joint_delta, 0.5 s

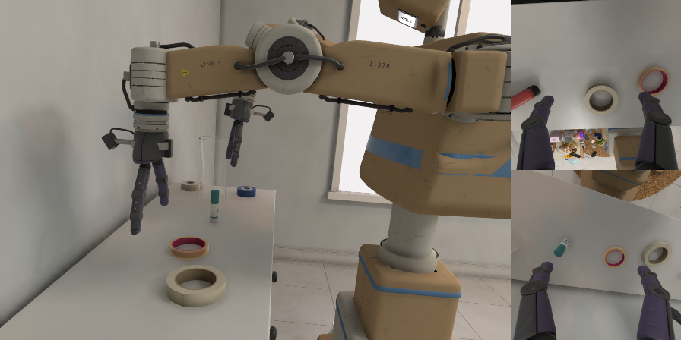R joints 119 11 -111 91 -67 20 70, 443 -102 214, 14 10 -99, -21 97 7, 126, tips 0 -74 146, 0 74 147. L joints 88 -2 -2 2 -64 -88 156, 547 196 160, 0 0 -100, 0 -100 0, 126, tips 0 75 146, 0 -74 147. Torso joints 497. Camera 332 808 384, 5 -98 -21, -100 -7 6

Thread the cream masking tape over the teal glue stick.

R417437512520629318427500t500500500i500500500 L500500500500499500501500
